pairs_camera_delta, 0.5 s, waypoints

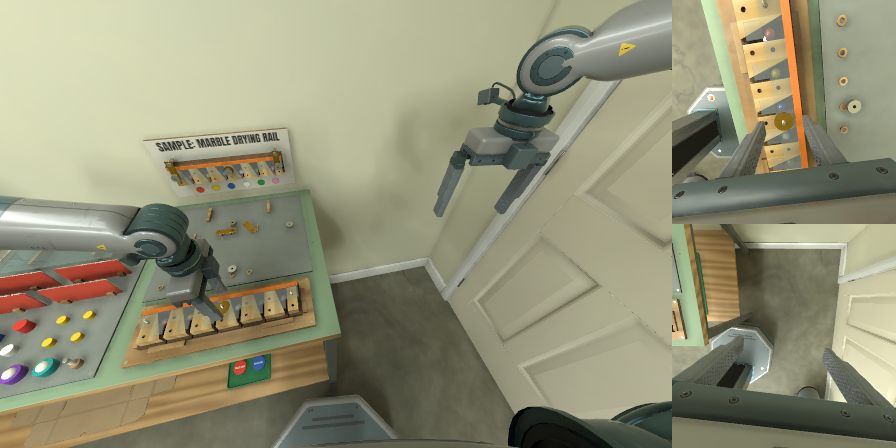R 290 -34 482, 0 70 71, 100 -5 5, 128. L -289 192 551, 0 70 71, -21 -70 68, 60. Base. Camera 599, 0 -70 -72

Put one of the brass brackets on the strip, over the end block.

R: rotation rx=+0.1 ry=+0.0 rz=+0.0 | L: position x=-37 y=-79 z=+73 rotation rx=+0.2 ry=+23.4 rz=+24.0 grip=+22 | base forward=+0 left=+0 turn_left=+0.0
